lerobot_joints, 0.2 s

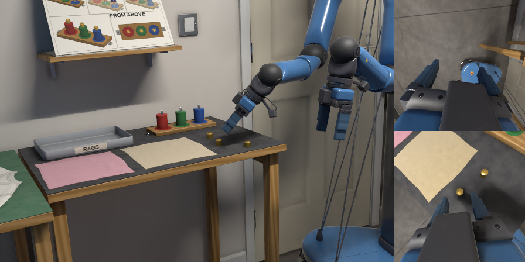R joints -40 24 69 -37 -76 68, 592 48 67, 59 -26 -77, -41 -91 0, 55. L joints 32 -1 120 5 -110 -30, 394 390 113, 17 0 -99, 0 -100 0, 94. Torso joints 713. Base. Camera 1010 1593 474, -19 -95 -25, -98 21 -5
{"right_j1.pos": -40.2, "right_j2.pos": 23.8, "right_j3.pos": 69.0, "right_j4.pos": -36.6, "right_j5.pos": -76.0, "right_j6.pos": 67.8, "right_grip.pos": 58, "left_j1.pos": 32.2, "left_j2.pos": -1.2, "left_j3.pos": 119.7, "left_j4.pos": 5.4, "left_j5.pos": -110.2, "left_j6.pos": -29.8, "left_grip.pos": 100, "t1.pos": 713.3, "forward.pos": 0.0, "left.pos": 0.0, "turn_left.pos": 0.0}

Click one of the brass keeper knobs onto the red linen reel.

{"right_j1.pos": -39.4, "right_j2.pos": 24.6, "right_j3.pos": 66.2, "right_j4.pos": -36.7, "right_j5.pos": -74.0, "right_j6.pos": 68.4, "right_grip.pos": 47, "left_j1.pos": 32.2, "left_j2.pos": -1.1, "left_j3.pos": 119.6, "left_j4.pos": 5.4, "left_j5.pos": -110.2, "left_j6.pos": -29.8, "left_grip.pos": 100, "t1.pos": 713.2, "forward.pos": 0.0, "left.pos": 0.0, "turn_left.pos": 0.0}
